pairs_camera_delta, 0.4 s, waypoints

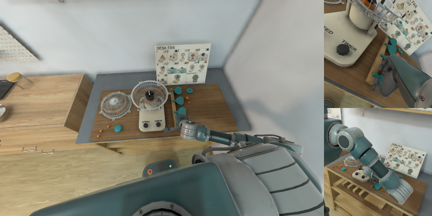R 106 110 723, 2 49 87, -7 -87 49, 11, tips 17 28 106, 18 66 108, 6 43 74, -10 40 66, -22 40 59. Base. Head -14 60. Camera 726, 0 -49 -87

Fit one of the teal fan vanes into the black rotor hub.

position x=+1 y=+9 z=+15 rotation rx=+0.2 ry=-0.5 rz=-0.3 grip=+1 thumb thumb_x=+1 thumb_y=-1 thumb_z=+0 index index_x=+0 index_y=+0 index_z=+0 middle middle_x=+0 middle_y=+0 middle_z=+1 ring ring_x=+0 ring_y=+0 ring_z=+0 little little_x=+1 little_y=+0 little_z=+0 | base forward=+0 left=+0 turn_left=+0.0
